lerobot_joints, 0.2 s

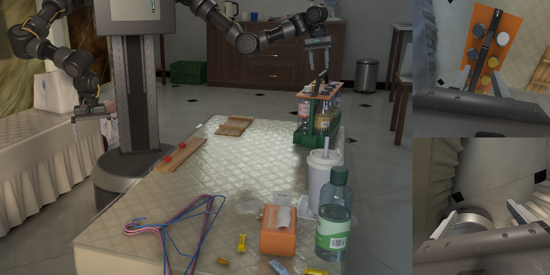R joints 60 31 -88 88 -75 -25 143, 475 -231 101, 0 0 -100, 0 -100 0, 110. L joints 41 30 46 72 -19 -112 -75, 497 706 314, 15 7 -99, -63 -77 -15, 48. Torso joints 594. Base. Camera 1910 -207 584, -90 27 -34, 29 96 -1
{"right_j1.pos": 59.6, "right_j2.pos": 31.0, "right_j3.pos": -87.6, "right_j4.pos": 87.9, "right_j5.pos": -74.5, "right_j6.pos": -25.2, "right_j7.pos": 142.8, "right_grip.pos": 100, "left_j1.pos": 40.6, "left_j2.pos": 30.1, "left_j3.pos": 45.7, "left_j4.pos": 71.9, "left_j5.pos": -19.0, "left_j6.pos": -112.3, "left_j7.pos": -75.3, "left_grip.pos": 44, "t1.pos": 594.0, "forward.pos": 0.0, "left.pos": 0.0, "turn_left.pos": 0.0}

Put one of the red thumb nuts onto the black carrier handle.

{"right_j1.pos": 59.6, "right_j2.pos": 31.0, "right_j3.pos": -87.6, "right_j4.pos": 87.8, "right_j5.pos": -74.6, "right_j6.pos": -25.1, "right_j7.pos": 142.8, "right_grip.pos": 100, "left_j1.pos": 37.6, "left_j2.pos": 21.1, "left_j3.pos": 51.3, "left_j4.pos": 88.3, "left_j5.pos": -23.0, "left_j6.pos": -112.9, "left_j7.pos": -68.2, "left_grip.pos": 44, "t1.pos": 593.9, "forward.pos": 0.1, "left.pos": 0.0, "turn_left.pos": 0.0}
